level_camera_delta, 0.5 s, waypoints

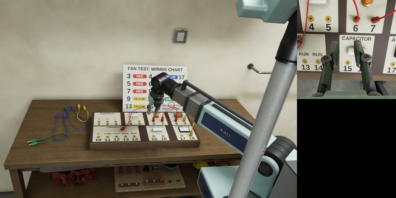R 88 729 1177, -7 94 33, 98 1 20, 28. Base. Camera 884, 4 49 87, 100 -9 0

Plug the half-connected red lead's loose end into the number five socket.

R439505514421542499500 B500500500
